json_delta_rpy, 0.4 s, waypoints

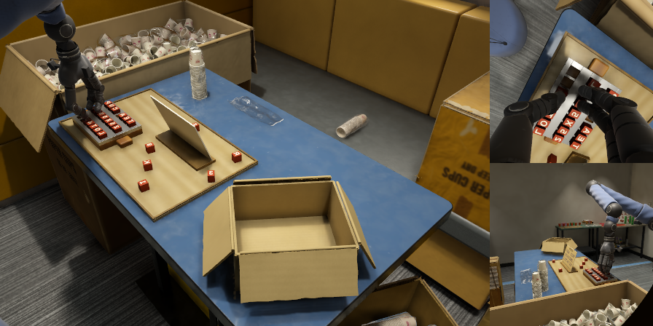R 582 -467 829, 7 -2 -100, 97 -21 8, 21, tips 0 -22 176, 15 21 178, -15 22 178. Base. Camera -432 -1117 1492, 77 13 -62, 16 -99 0

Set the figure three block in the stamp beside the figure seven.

{"arm": {"position": {"x": -72.1, "y": -91.9, "z": 10.0}, "rotation": {"roll": -0.1, "pitch": 0.9, "yaw": 25.5}, "grip": 0.16, "thumb": {"thumb_x": 0.0, "thumb_y": -2.8, "thumb_z": 0.7}, "index": {"index_x": 0.0, "index_y": 1.0, "index_z": 1.0}, "middle": {"middle_x": 0.0, "middle_y": -0.6, "middle_z": 0.0}}}
